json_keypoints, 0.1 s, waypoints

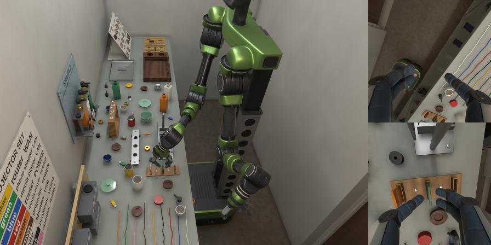R 393 266 63, -9 0 -100, -100 1 9, 23, tips 0 -21 145, 12 20 147, -12 19 146. L 120 659 219, 0 0 -100, 91 42 0, 59, tips 0 39 145, 12 -38 147, -12 -38 147. Base. Camera 465 1187 1288, -13 -71 -69, -99 12 7
{"right": {"points": [404.0, 265.7, 182.4, 414.9, 265.4, 60.9, 371.9, 266.0, 64.8], "thumb": [0.0, -20.6, 145.4], "index": [11.5, 20.1, 146.6], "middle": [-11.5, 19.3, 146.1]}, "left": {"points": [119.7, 659.1, 338.7, 155.7, 675.5, 218.7, 83.8, 642.1, 218.7], "thumb": [0.0, 38.7, 145.4], "index": [11.5, -37.7, 146.8], "middle": [-11.5, -37.7, 146.8]}, "base": [0.0, 0.0, 0.000]}

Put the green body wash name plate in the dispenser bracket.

{"right": {"points": [404.1, 265.2, 170.3, 415.0, 265.2, 48.9, 372.3, 265.8, 52.6], "thumb": [0.0, -20.0, 144.8], "index": [11.5, 20.2, 146.5], "middle": [-11.5, 19.4, 146.0]}, "left": {"points": [119.1, 658.6, 339.1, 155.9, 674.9, 219.3, 83.5, 642.2, 219.0], "thumb": [0.0, 39.0, 145.4], "index": [11.5, -38.0, 146.8], "middle": [-11.5, -38.0, 146.8]}, "base": [0.4, 0.0, 0.000]}
